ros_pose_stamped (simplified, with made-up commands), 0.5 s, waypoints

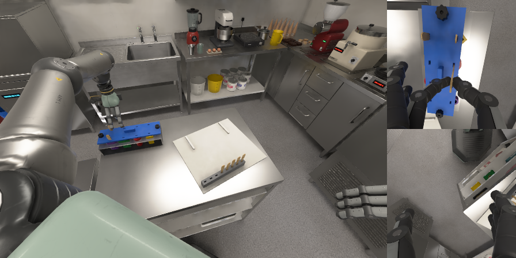R 377 -304 367, 0 0 -100, 0 100 0, 126, tips 0 -75 145, 23 74 147, 0 74 147, -23 74 147. L 507 666 182, -7 -5 -100, 79 61 -9, 0, tips 0 9 145, 23 -80 145, 0 -6 146, -23 -78 145. Base. Head 25 47. Camera 126 35 751, 61 29 -74, 43 -90 0
right_pose: {position: {x: 0.3772, y: -0.3035, z: 0.3672}, orientation: {x: 0.000, y: -1.000, z: 0.000, w: 0.000}}
right_gripper: {position: 0.1261}
right_thumb: {thumb_x: 0.0000, thumb_y: -0.0753, thumb_z: 0.1451}
right_index: {index_x: 0.0230, index_y: 0.0736, index_z: 0.1467}
right_middle: {middle_x: 0.0000, middle_y: 0.0736, middle_z: 0.1467}
right_ring: {ring_x: -0.0230, ring_y: 0.0736, ring_z: 0.1467}
left_pose: {position: {x: 0.5071, y: 0.6657, z: 0.1822}, orientation: {x: -0.439, y: -0.898, z: 0.040, w: 0.021}}
left_gripper: {position: 0.0000}
left_thumb: {thumb_x: 0.0000, thumb_y: 0.0092, thumb_z: 0.1445}
left_index: {index_x: 0.0230, index_y: -0.0797, index_z: 0.1446}
left_middle: {middle_x: 0.0000, middle_y: -0.0064, middle_z: 0.1463}
left_ring: {ring_x: -0.0230, ring_y: -0.0776, ring_z: 0.1450}
base: {forward: 0.0000, left: 0.0000, turn_left: 0.000}
head: {pan: 0.443, tilt: 0.824}

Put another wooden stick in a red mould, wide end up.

right_pose: {position: {x: 0.3773, y: -0.3035, z: 0.3672}, orientation: {x: 0.000, y: -1.000, z: -0.001, w: 0.001}}
left_pose: {position: {x: 0.5078, y: 0.6650, z: 0.1604}, orientation: {x: -0.440, y: -0.897, z: 0.043, w: 0.020}}
left_thumb: {thumb_x: 0.0000, thumb_y: 0.0013, thumb_z: 0.1413}
left_index: {index_x: 0.0230, index_y: -0.0794, index_z: 0.1448}
left_middle: {middle_x: 0.0000, middle_y: 0.0061, middle_z: 0.1405}
left_ring: {ring_x: -0.0230, ring_y: -0.0782, ring_z: 0.1452}
base: {forward: 0.0001, left: 0.0000, turn_left: 0.000}
head: {pan: 0.441, tilt: 0.824}
